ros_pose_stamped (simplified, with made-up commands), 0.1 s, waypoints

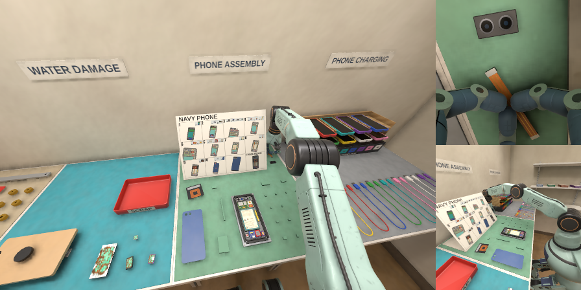R 628 -191 2, -1 0 -100, 65 76 0, 5, tips 0 -11 132, 10 6 132, -9 4 132. Base. Camera 64 196 576, 76 -12 -64, -16 -99 0
pose: {position: {x: 0.6277, y: -0.1914, z: 0.0016}, orientation: {x: -0.348, y: -0.938, z: 0.001, w: 0.003}}
gripper: {position: 0.0052}
thumb: {thumb_x: 0.0000, thumb_y: -0.0108, thumb_z: 0.1317}
index: {index_x: 0.0099, index_y: 0.0058, index_z: 0.1320}
middle: {middle_x: -0.0086, middle_y: 0.0041, middle_z: 0.1316}
base: {forward: 0.0000, left: 0.0000, turn_left: 0.000}

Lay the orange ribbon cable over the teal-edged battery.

pose: {position: {x: 0.6262, y: -0.1921, z: 0.0247}, orientation: {x: -0.348, y: -0.938, z: 0.001, w: 0.002}}
gripper: {position: 0.0017}
thumb: {thumb_x: 0.0000, thumb_y: -0.0111, thumb_z: 0.1316}
index: {index_x: 0.0077, index_y: 0.0045, index_z: 0.1306}
middle: {middle_x: -0.0077, middle_y: 0.0047, middle_z: 0.1309}
